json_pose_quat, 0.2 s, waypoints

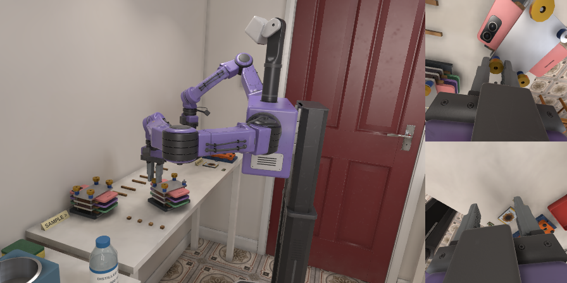R 402 -239 167, 0 0 -100, 61 -79 0, 60. L 452 140 106, 0 0 -100, -98 22 0, 24. Base. Camera 123 1192 566, 11 -96 -27, -99 -13 6
{"right": {"position": [0.402, -0.239, 0.167], "rotation": [0.000, 0.947, 0.321, 0.000], "gripper": 0.060}, "left": {"position": [0.452, 0.140, 0.106], "rotation": [0.001, -0.624, 0.782, 0.000], "gripper": 0.024}, "base": [0.000, 0.000, 0.000]}

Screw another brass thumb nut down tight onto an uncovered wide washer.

{"right": {"position": [0.402, -0.240, 0.167], "rotation": [0.000, 0.946, 0.326, 0.001]}, "left": {"position": [0.451, 0.139, 0.106], "rotation": [0.001, -0.348, 0.938, 0.000], "gripper": 0.020}}
